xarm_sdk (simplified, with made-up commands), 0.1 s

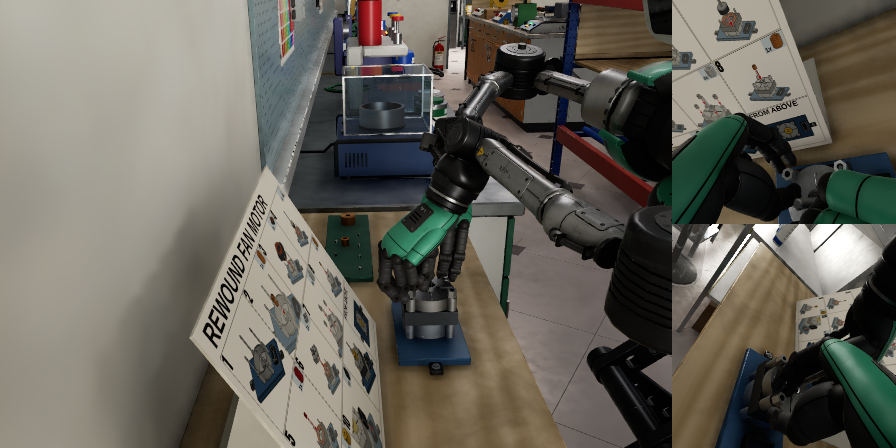R 434 -32 952, 15 14 -98, 16 97 16, 18, tips 15 31 124, 24 63 126, 7 64 125, -10 40 66, -21 39 60. L 493 29 954, -13 -15 -98, -93 -33 17, 18, tips 15 -30 124, 24 -64 125, 6 -63 125, -10 -40 66, -22 -39 59. Base. Camera 573 762 1363, 3 -92 -39, -100 -2 -3
right.set_servo_cartesian([434.5, -32.0, 952.4, 170.7, 7.0, 169.4])
right.set_gripper_position(156)
right.move_thumb(14.8, 30.7, 124.1)
right.move_index(24.0, 63.1, 125.6)
right.move_middle(6.7, 63.7, 125.3)
right.move_ring(-9.7, 40.0, 66.3)
right.move_little(-21.4, 39.2, 59.8)
left.set_servo_cartesian([493.1, 28.7, 953.5, 170.0, -5.3, -69.4])
left.set_gripper_position(160)
left.move_thumb(14.9, -30.3, 124.5)
left.move_index(23.9, -63.5, 125.2)
left.move_middle(6.3, -63.1, 125.4)
left.move_ring(-10.1, -40.4, 65.9)
left.move_little(-21.7, -38.7, 59.4)
base.move(0.0, 0.0, 0.0)

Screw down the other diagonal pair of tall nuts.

right.set_servo_cartesian([434.2, -31.7, 952.4, 170.7, 7.0, 169.4])
right.set_gripper_position(109)
right.move_thumb(14.8, 33.7, 124.1)
right.move_index(24.0, 58.1, 125.6)
right.move_middle(6.7, 59.7, 125.3)
right.move_ring(-9.7, 40.0, 66.4)
right.move_little(-20.8, 39.0, 59.3)
left.set_servo_cartesian([492.7, 28.8, 953.8, 170.0, -5.3, -69.5])
left.set_gripper_position(112)
left.move_thumb(14.9, -34.3, 124.5)
left.move_index(23.9, -60.5, 125.2)
left.move_middle(6.3, -59.1, 125.4)
left.move_ring(-10.1, -40.4, 66.0)
left.move_little(-21.4, -38.7, 59.5)
base.move(0.2, 0.1, 0.0)
